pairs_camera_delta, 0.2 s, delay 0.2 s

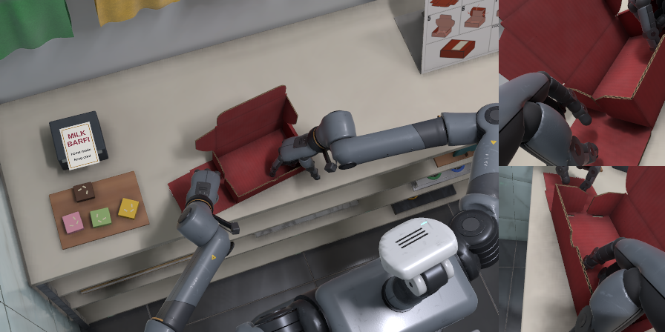R 115 16 1876, 5 56 83, -98 -15 16, 69, tips 17 -13 122, 29 101 125, 6 44 75, -13 40 67. L -97 60 1821, -4 15 99, -12 98 -16, 11, tips 17 -27 124, 25 -66 125, 6 -44 75, -13 -40 66. Base. Camera 1779, 6 -34 -94

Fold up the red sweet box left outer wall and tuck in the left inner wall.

R: position x=+6 y=+13 z=+23 rotation rx=-1.2 ry=+4.5 rz=-1.7 grip=-3 thumb thumb_x=+0 thumb_y=+0 thumb_z=-1 index index_x=-1 index_y=-7 index_z=+2 middle middle_x=+0 middle_y=+0 middle_z=-1 ring ring_x=+0 ring_y=+0 ring_z=+0 | L: position x=+0 y=+37 z=-2 rotation rx=+11.1 ry=+4.7 rz=+6.9 grip=+1 thumb thumb_x=+0 thumb_y=+0 thumb_z=+0 index index_x=+0 index_y=+0 index_z=+0 middle middle_x=+0 middle_y=+0 middle_z=+0 ring ring_x=+0 ring_y=+0 ring_z=+0 | base forward=+0 left=+0 turn_left=+0.0
